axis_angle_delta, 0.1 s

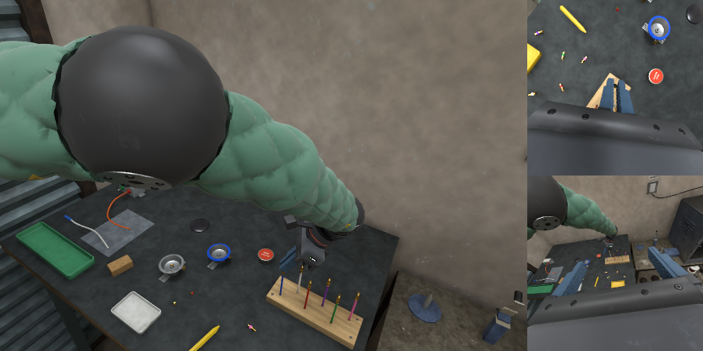R 636 -121 560, 53 78 -34, 83 -55 5, 110. L 790 339 141, -49 12 -86, 24 97 -1, 7. Camera 648 -154 727, 12 83 -54, 99 -11 6

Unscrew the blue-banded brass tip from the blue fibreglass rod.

right position: 0.0 0.0 0.0
left position: 0.0 0.2 -0.1; rotation: 0.02 0.00 1.00 28.0; gripper: 0.0
